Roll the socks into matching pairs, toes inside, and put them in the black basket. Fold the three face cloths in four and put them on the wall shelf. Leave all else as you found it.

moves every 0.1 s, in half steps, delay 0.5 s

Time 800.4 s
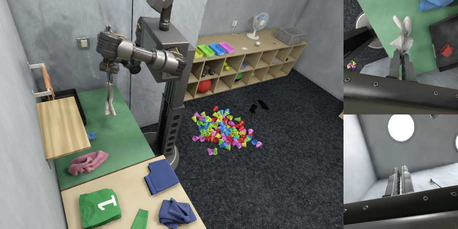C544 R418655590522405478587508549006e453755641 L428725539500600500401500511007e442630485

B500500510
B500500523
L502500496 B500500538
B500500551
R503498495 L503500495500498500500 B500500562
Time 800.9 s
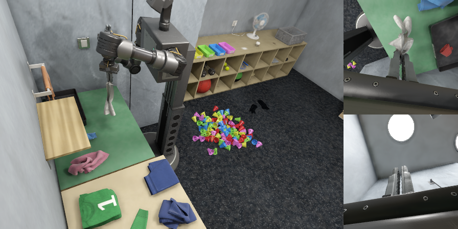C544 R418654590522405478587508549006e453755640 L428724539500600500401500511007e442630484

B500500569
R501500498 B500500574
L502498501 B500500577
B500500575
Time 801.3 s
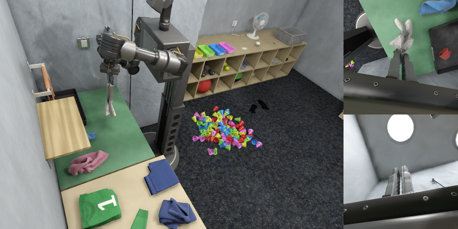C544 R417654585523405479584508554006e450755637 L430724534500600500400500505007e448630480

R503498499 B500500570
B500500563
B500500552
R498500504 B500500541
